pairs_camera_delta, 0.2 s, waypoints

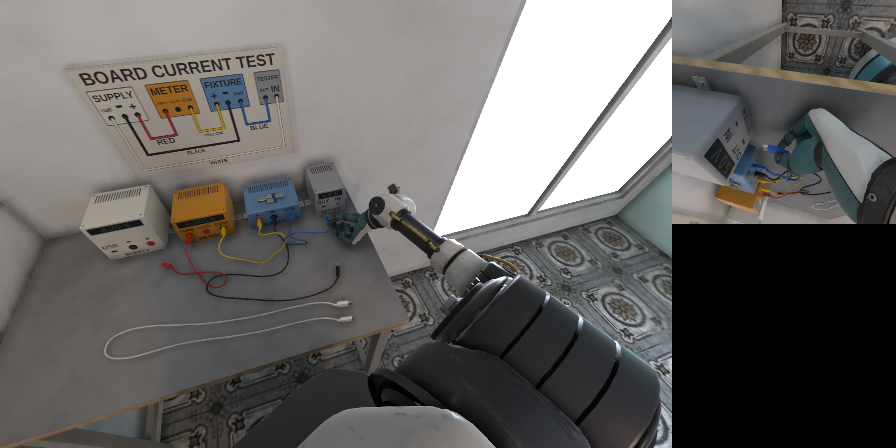R -15 -7 864, -95 -17 26, 7 70 71, 0, tips 15 38 125, 16 57 126, 7 45 63, -10 43 55, -22 42 51. Base. Head -40 49. Camera 685, 0 -66 -75

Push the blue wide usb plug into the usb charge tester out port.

position x=-3 y=-9 z=+11 rotation rx=-2.3 ry=-2.1 rz=-1.9 thumb thumb_x=+3 thumb_y=+17 thumb_z=-6 index index_x=+3 index_y=-17 index_z=-7 middle middle_x=+0 middle_y=-1 middle_z=+0 ring ring_x=+0 ring_y=-1 ring_z=+0 little little_x=+1 little_y=-1 little_z=+0 | base forward=+0 left=+0 turn_left=+0.0
